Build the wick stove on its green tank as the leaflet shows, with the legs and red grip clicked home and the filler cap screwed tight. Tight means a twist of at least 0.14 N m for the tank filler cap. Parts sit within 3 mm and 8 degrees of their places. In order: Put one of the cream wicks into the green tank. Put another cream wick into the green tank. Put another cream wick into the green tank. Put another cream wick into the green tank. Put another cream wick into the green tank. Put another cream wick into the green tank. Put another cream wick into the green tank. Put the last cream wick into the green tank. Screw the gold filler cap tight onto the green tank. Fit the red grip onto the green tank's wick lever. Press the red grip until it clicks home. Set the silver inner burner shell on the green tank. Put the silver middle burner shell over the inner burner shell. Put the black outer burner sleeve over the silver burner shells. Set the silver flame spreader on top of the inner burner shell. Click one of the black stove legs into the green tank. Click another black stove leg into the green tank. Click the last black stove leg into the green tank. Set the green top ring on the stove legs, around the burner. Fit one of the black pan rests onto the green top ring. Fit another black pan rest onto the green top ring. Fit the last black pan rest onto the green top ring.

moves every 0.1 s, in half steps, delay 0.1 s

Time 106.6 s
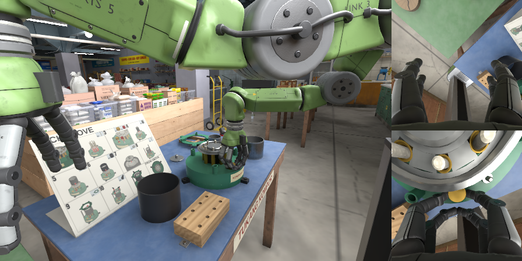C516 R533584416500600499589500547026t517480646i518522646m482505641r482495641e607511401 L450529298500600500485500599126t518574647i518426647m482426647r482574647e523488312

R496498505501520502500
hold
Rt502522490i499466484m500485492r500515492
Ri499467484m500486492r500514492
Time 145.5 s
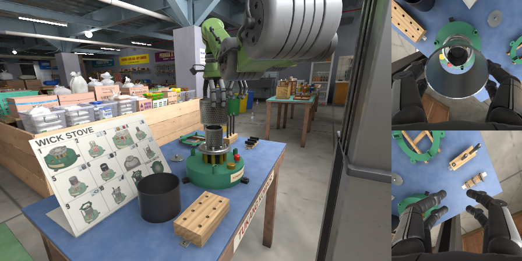C516 R554530519500600500591500541038t518473647i518526647m482527646r482473647e574486446 L515525439500600499480501598101t519559647i518442647m482442647r482559647e526490367

hold
hold
hold
hold
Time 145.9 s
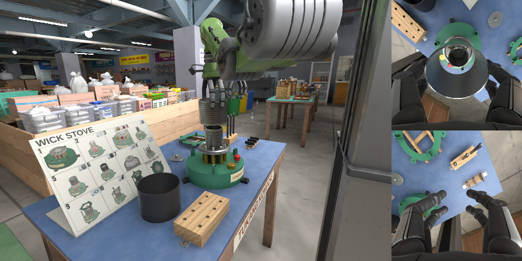C516 R552529517500600500591500541038t518473647i518526647m482527646r482473647e574486446 L514525438501600500480500598101t519559647i518442647m482442647r482559647e526490367

Lt499483501i501528500m501530500r501471501
L502502499
L504508503
L505510504
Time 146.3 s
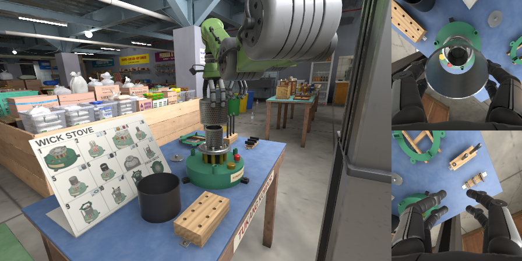C516 R553530518500600500591500541038t518473647i518526647m482527646r482473647e574486446 L515525439500600500480500598101t519559647i518442647m482442647r482559647e526490368

hold
L502500499
hold
hold
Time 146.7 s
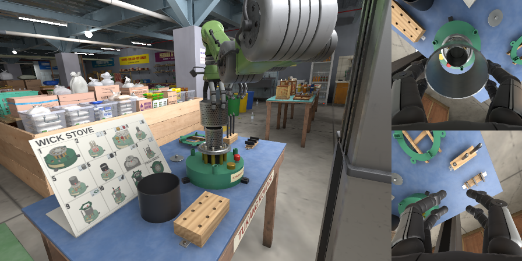C516 R553529518500600500591500541038t518473647i518526647m482527646r482473647e574486446 L515527440500600500480500598101t519559647i518442647m482442647r482559647e526492369

L502500499
L502506499501498502500e502500504
L502524499e501508497
L500546496e500518491
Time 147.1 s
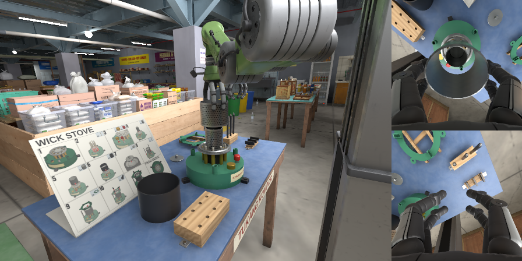C516 R553529518500600500591500541038t518473647i518526647m482527646r482473647e574486446 L516528440500600500480500598101t519559647i518442647m482442647r482559647e526492369

L500568496
L501578497500500500500
L501570497
L501554497
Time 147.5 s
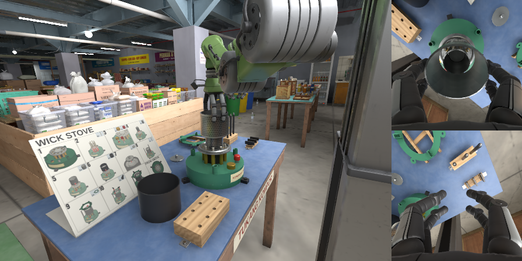C516 R553529518500600500591500541038t518473647i518526647m482527646r482473647e574486446 L516541440500600499479501598101t519559647i518442647m482442647r482559647e527499367

L501538497
L501528497
L502524495
L500522496
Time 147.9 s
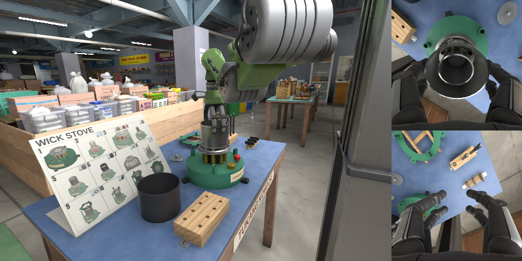C516 R553529518500600500591500541038t518473647i518526647m482527646r482473647e574486446 L516550440500600499480501598101t519559647i518442647m482442647r482559647e527504366

L501514497
hold
hold
Lt500487501i501521501m501523501r501478501
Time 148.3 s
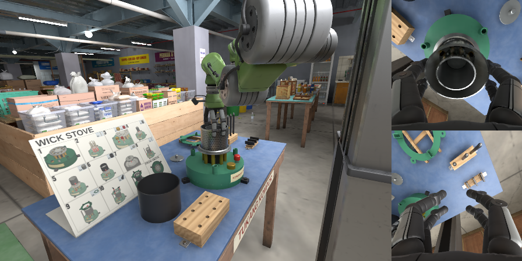C516 R553529518500600500591500541038t518473647i518526647m482527646r482473647e574486446 L516553440500600500480500598102t519559647i518442647m482442647r482559647e527505365

Lt500496501i500507501m500508501r500493501
Lt500501500i500499500m500499500r500501500
Lt500501500i500499500m500499500r500501500
Lt500501500i500499500m500499500r500502500
Lt500502500i500498500m500498500r500502500
Lt500506500i500494500m500494500r500505500
Lt500510500i500488500m500488500r500511500
Lt500509500m500489500r500510500
Lt500506500i500494500
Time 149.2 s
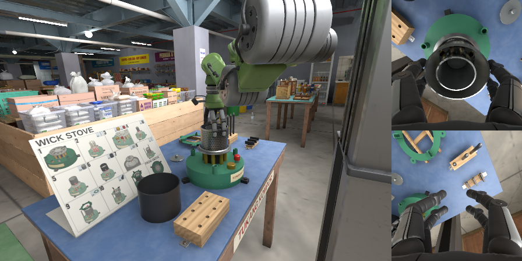C516 R553529518500600500591500541038t518473647i518526647m482527646r482473647e574486446 L516554440500600499480501598119t519568647i518432647m482433647r482568647e527505365

hold
hold
L501496497
L501472497
L500446496
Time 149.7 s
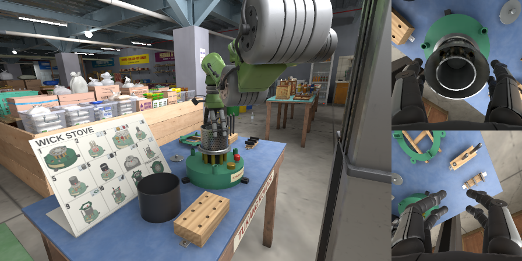C516 R553529518500600500591500541038t518473647i518526647m482527646r482473647e574486446 L516553440500600499480500598126t519574647i518426647m482426647r482574647e527505365

L496428493
L489430483
L468454461
L448482437
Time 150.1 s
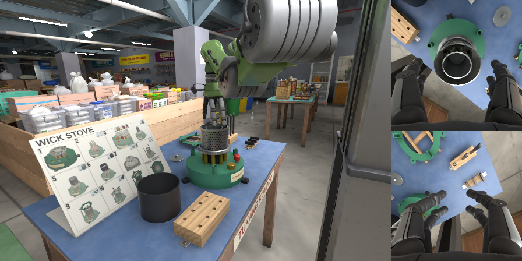C516 R553529518500600500591500541038t518473647i518526647m482527646r482473647e574486446 L514541439500600500479500598126t519574647i518426647m482426647r482574647e526499365

L430512417
L423530407
L419544405
L420548407
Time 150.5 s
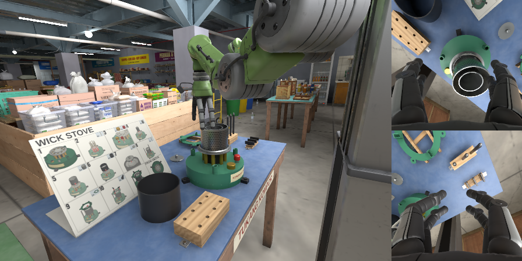C516 R553529518500600500591500541038t518473647i518526647m482527646r482473647e574486446 L501541424500600500479500598126t519574647i518426647m482426647r482574647e525500354

L424552409
L424556409
L424560409
L425562411
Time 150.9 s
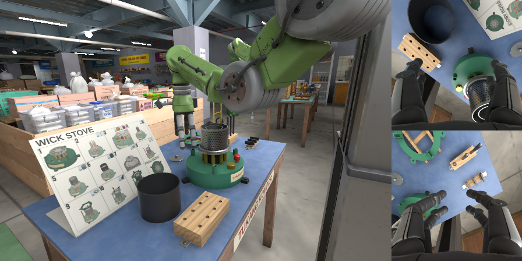C516 R553529518500600500591500541038t518473647i518526647m482527646r482473647e574486446 L485552406500600500480500598126t519574647i518426647m482426647r482574647e527505342

L429566415
L436570423501500502500
L454564443
L472552465
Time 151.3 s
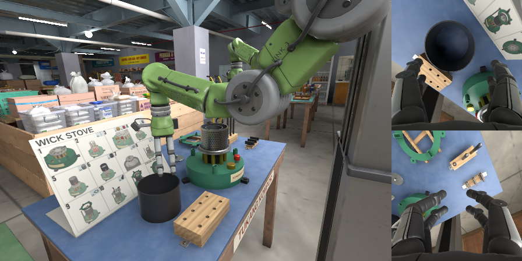C516 R553529518500600500591500541038t518473647i518526647m482527646r482473647e574486446 L469567387501600500480500598126t519574647i518426647m482426647r482574647e528510338

L487530484
hold
hold
hold
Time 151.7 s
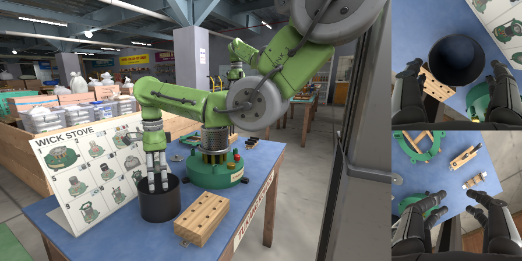C516 R553529518500600500591500541038t518473647i518526647m482527646r482473647e574486446 L466572384500600500480500598126t519574647i518426647m482426647r482574647e528511338

hold
L501500497
Lt500505498i500495498m500495498r500505498
Lt500514491i500486492m500486492r500514492
Lt500523484i500477486m500477486r500523486
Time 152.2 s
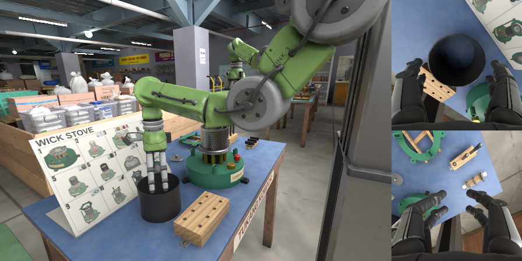C516 R553529518500600500591500541038t518473647i518526647m482527646r482473647e574486446 L466572384500600500480500598126t519575647i518425647m482425646r482575647e528511338

Lt500522483i500477484m500477484r500523484
Li500484488
Lt500505495m500492494
hold
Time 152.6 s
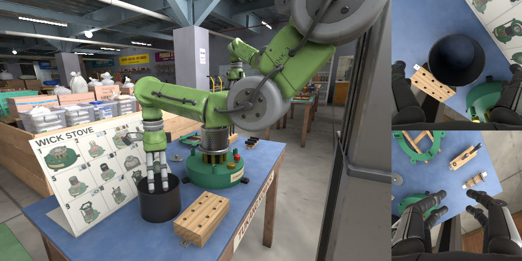C516 R553529518500600500591500541038t518473647i518526647m482527646r482473647e574486446 L466572384500600500480500598126t519600628i518401631m482401631r482599631e528511338

hold
L501524497t500497502i500503502m500503502r500497502
L499550498t500492507i500510506m500510506r500490506
L499556498t500488510i500513509m500513508r500487509
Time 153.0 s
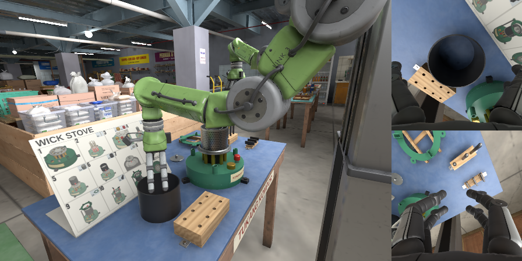C516 R553529518500600500591500541038t518473647i518526647m482527646r482473647e574486446 L466574384500600500480500598126t519600628i518399629m482398629r482600630e528512338

L499542498500502500500t500488509i500512508m500512507r500489507
L503524496t500494504i500504502m500504502r500497501
Lt500496503i500504502m500504503r500497502
Lt500499500i500505503m500503502r500495503
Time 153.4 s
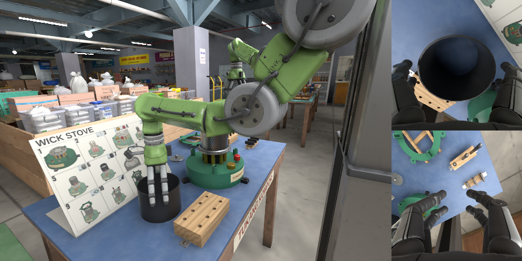C516 R553529518500600500591500541038t518473647i518526647m482527646r482473647e574486446 L466583384500600500480500598126t519587638i518412638m482412637r482588638e527514338

Lt500495502i500513506m500511505r500487506
Lt500497502i500503502m500503502r500497502
Lt500499502i500502502m500502502r500499502
Lt500499502r500501501
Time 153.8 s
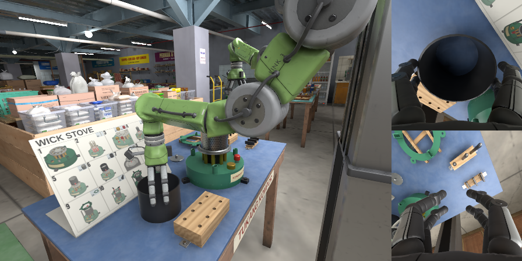C516 R553529518500600500591500541038t518473647i518526647m482527646r482473647e574486446 L466583384500600500480500598126t519583640i518420642m482418641r482580642e528514338

Lt500497502i500502502m500503502r500497502
Lt500495503i500504502m500504502r500494503
Lt500495503i500505503m500504503r500494503
Li500505503r500495503
Lt500497502m500503502r500496502
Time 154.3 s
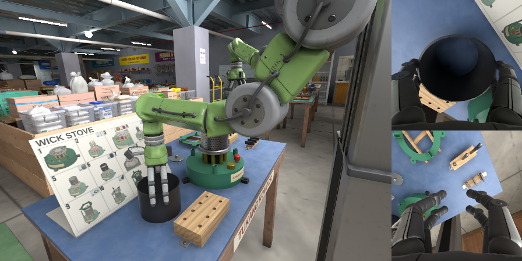C516 R553529518500600500591500541038t518473647i518526647m482527646r482473647e574486446 L466583384500600500480500598126t519579644i518422644m482420643r482577645e528514338

Lt500497501i500501500m500506502r500501499
Lt500496502m500506502r500501499
Lt499500500
Lt500495502i500509504m500505503r500492504
Lt500486504i500521506m500517505r500479506
Lt500478506i500533508m500530507r500467508
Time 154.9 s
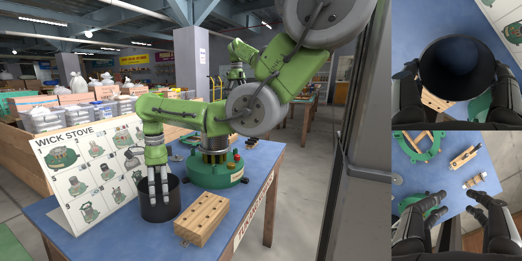C516 R553529518500600500591500541038t518473647i518526647m482527646r482473647e574486446 L466583384500600500480500598126t518575646i518426646m482426646r482575646e528514338

Lt500478505i500533506m500532506r500468506
Li500532506
L501498497r500471506
L499474498e500488500
L500444500
L501408506
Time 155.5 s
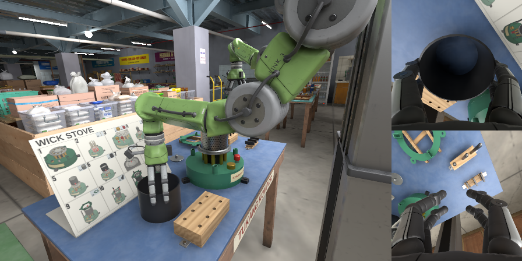C516 R553529518500600500591500541038t518473647i518526647m482527646r482473647e574486446 L466582384500600500481500598126t519572647i518428647m482429647r482571647e528513338

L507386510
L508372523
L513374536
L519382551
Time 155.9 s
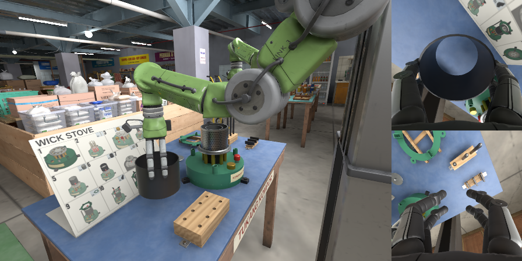C516 R553529518500600500591500541038t518473647i518526647m482527646r482473647e574485446 L467560387499600500480500598126t519572647i518428647m482429647r482571647e527507339

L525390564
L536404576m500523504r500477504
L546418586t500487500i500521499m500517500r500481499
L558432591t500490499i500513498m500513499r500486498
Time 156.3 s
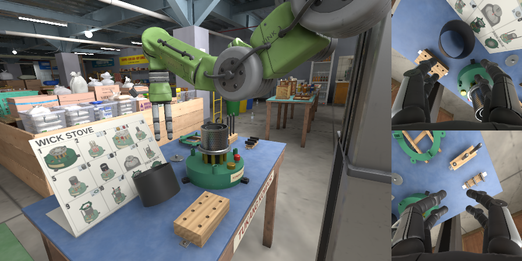C516 R553529518500600500591500541038t518473647i518526647m482527646r482473647e574485446 L472537399499600500480500598081t519553651i518456652m482455652r482546652e522497345

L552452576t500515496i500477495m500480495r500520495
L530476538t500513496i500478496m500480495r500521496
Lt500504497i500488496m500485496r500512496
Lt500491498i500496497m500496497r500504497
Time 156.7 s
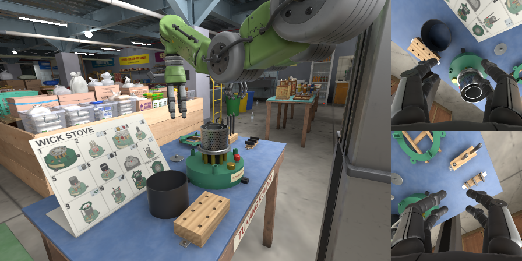C516 R553529518500600500591500541038t518473647i518526647m482527646r482473647e574485446 L481527415500600499480501598094t519558648i518449649m482449649r482552649e520491353

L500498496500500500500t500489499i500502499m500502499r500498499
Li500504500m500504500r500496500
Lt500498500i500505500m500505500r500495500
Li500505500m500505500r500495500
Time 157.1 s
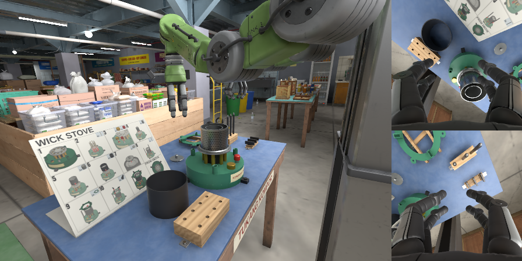C516 R553529518500600500591500541038t518473647i518526647m482527646r482473647e574485446 L481527414500600499480501598083t519547646i518448647m482447647r482552647e520490353

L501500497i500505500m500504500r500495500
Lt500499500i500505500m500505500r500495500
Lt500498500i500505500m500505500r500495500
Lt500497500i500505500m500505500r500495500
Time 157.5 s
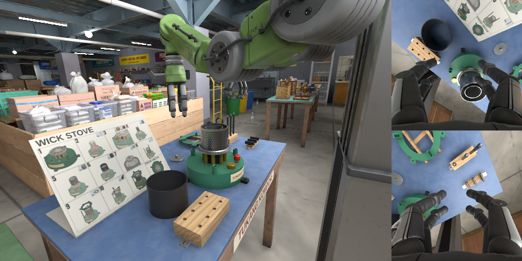C516 R553529518500600500591500541038t518473647i518526647m482527646r482473647e574485446 L481527414500600499480501598077t519548647i518455647m482453647r482546647e520490353

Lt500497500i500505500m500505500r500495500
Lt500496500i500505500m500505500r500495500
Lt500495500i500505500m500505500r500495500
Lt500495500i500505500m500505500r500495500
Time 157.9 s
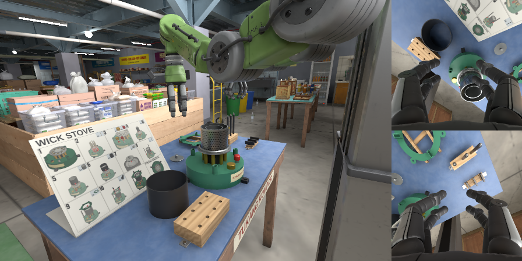C516 R553529518500600500591500541038t518473647i518526647m482527646r482473647e574485446 L481527414500600499480501598068t519544647i518460647m482459647r482540647e520490353

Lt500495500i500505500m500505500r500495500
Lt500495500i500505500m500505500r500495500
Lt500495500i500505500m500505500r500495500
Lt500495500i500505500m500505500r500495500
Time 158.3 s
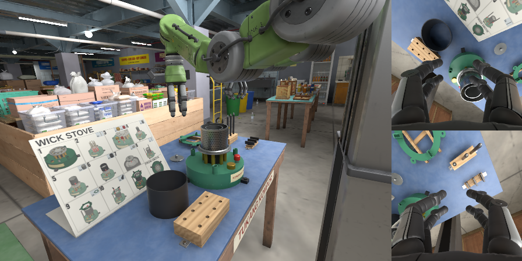C516 R553529518500600500591500541038t518473647i518526647m482527646r482473647e574485446 L481527414500600499480501598055t519537647i518466647m482464647r482535647e520490353

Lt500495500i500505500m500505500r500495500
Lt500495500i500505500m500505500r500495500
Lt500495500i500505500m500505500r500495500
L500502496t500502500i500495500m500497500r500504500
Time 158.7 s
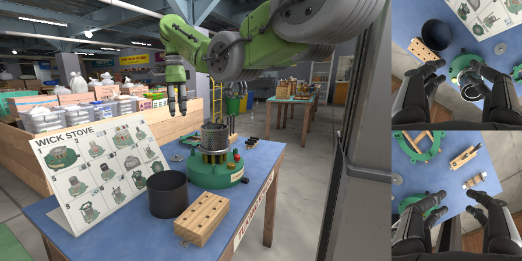C516 R553529518500600500591500541038t518473647i518526647m482527646r482473647e574485446 L481527414500600499480501598043t519531647i518472647m482470647r482529647e520490353

L494522480t500510500i500488500m500490500r500512500
L486548465t500515500i500483500m500484500r500517500
L475578445t500517500i500482500m500482500r500518500e514542463
L468596433t500517500i500481500m500481500r500518500
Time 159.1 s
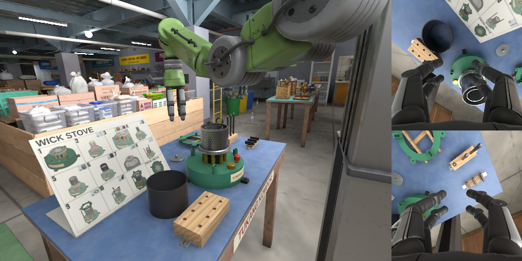C516 R553529518500600500591500541038t518473647i518526647m482527646r482473647e574485446 L480532411500600499480501598060t519539647i518463647m482463647r482537647e521494351

L466608425t500517500i500481500m500482500r500518500
L466608425503500501500t500516500i500482500m500482500r500518500
L467608427t500518499i500482499m500482499r500518499
L469602430t500515498i500483497m500482497r500518497
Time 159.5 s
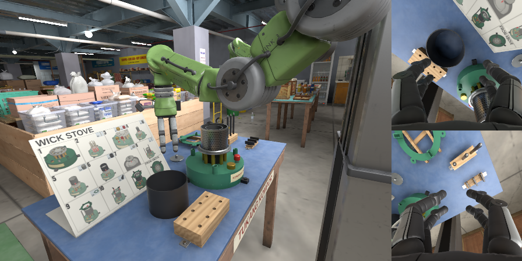C516 R553529518500600500591500541038t518473647i518526647m482527646r482473647e574486446 L473553397501600500480500598106t519561647i518439647m482440647r482560647e525504342

L474582444t500517494i500483494m500483494r500518494
L482558458t500513494i500486493m500486493r500514493
L490530478
L497510490
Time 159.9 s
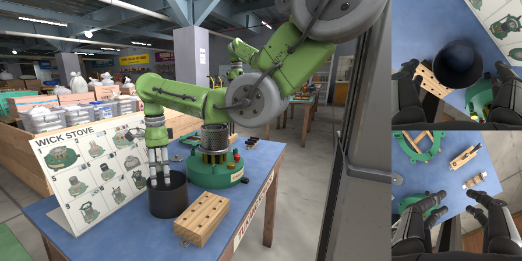C516 R553529518500600500591500541038t518473647i518526647m482527646r482473647e574486446 L467572385501600500480500598126t519584641i518417641m482417641r482583641e528510338

Lt500502499
Lt500500499
hold
hold
L502500499
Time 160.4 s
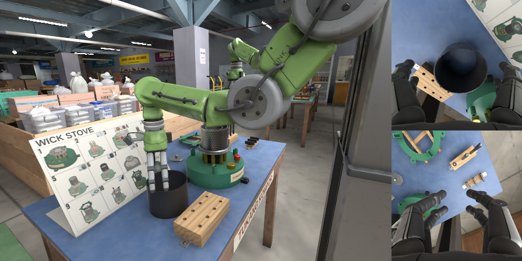C516 R553529518500600500591500541038t518473647i518526647m482527646r482473647e574486446 L467572385500600500480500598126t519585639i518414639m482414640r482586639e528510338

hold
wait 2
L513498507
L523498513
L526500515
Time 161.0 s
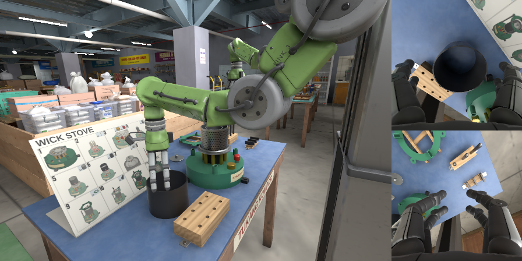C516 R553529518500600500591500541038t518473647i518526647m482527646r482473647e574486446 L468572386500600500481500598126t519585639i518414639m482414640r482586639e529510337

L523500513
L514498509
hold
L502500499
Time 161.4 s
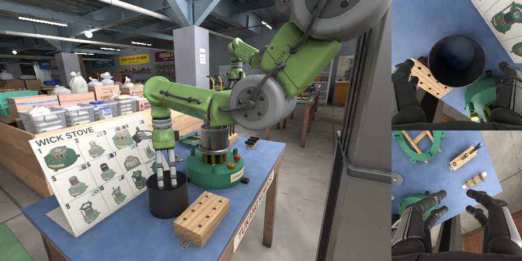C516 R553529518500600500591500541038t518473647i518526647m482527646r482473647e574486446 L472572388500600500481500598126t519585639i518414639m482414640r482586639e530511337

L501500497
L501504497
L501524497
L502546499
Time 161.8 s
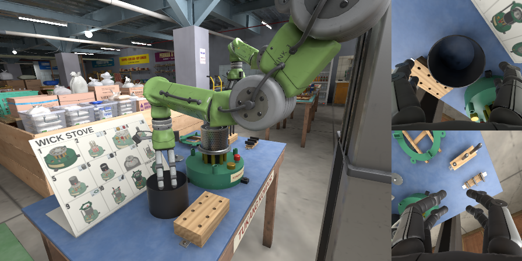C516 R553529518500600500591500541038t518473647i518526647m482527646r482473647e574486446 L472573388500600500480500598126t519585639i518414639m482414640r482586639e530511337

L502552499
L502544499502498499500
L501524497
hold
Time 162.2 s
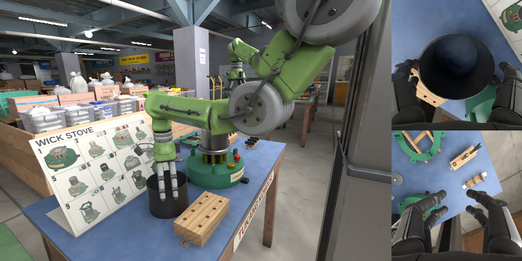C516 R553529518500600500591500541038t518473647i518526647m482527646r482473647e574486446 L472583389501600500480500598126t519585639i518414639m482414639r482586639e529513337

L501500497
hold
Lt500499501i500503502m500504502r500497502
Lt500497503i500505504m500506504r500495504
Li500505503r500495503
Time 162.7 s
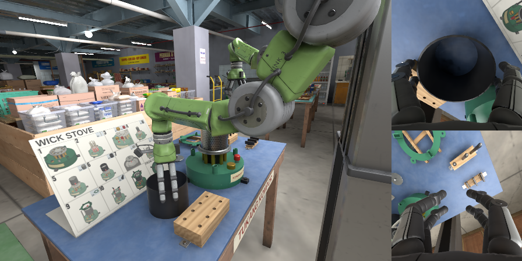C516 R553529518500600500591500541038t518473647i518526647m482527646r482473647e574486446 L472583389501600501480500598126t519585640i518416640m482416640r482584640e529513337

Lt500496503i500506504m500505503r500494504
Lt500495502i500507503m500506503r500494503
Lt500496502i500506503m500506503r500494503
Lt500497502i500506503r500494503
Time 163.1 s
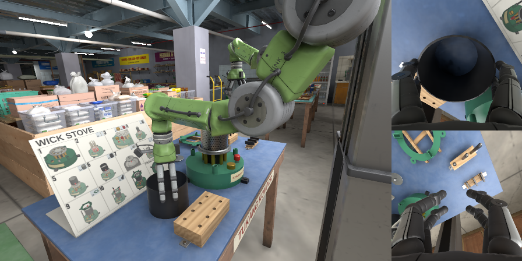C516 R553529518500600500591500541038t518473647i518526647m482527646r482473647e574486446 L472583389501600501480500598126t519579643i518423645m482422644r482578645e529513337

Lt500498502i500499500m500499500r500495502
Lt500497502r500501500
Lt500495502
Lt500494501
Lt500498500i500503501m500503501r500497501
